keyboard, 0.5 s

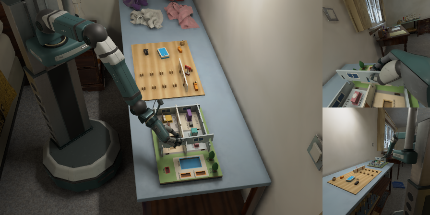R 89 1093 847, 84 55 4, 6 -2 -100, 1, tips 15 39 124, 23 54 126, 7 54 125. Base. Camera 1214, 0 72 69, 100 0 0

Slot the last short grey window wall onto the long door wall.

> f20 x1
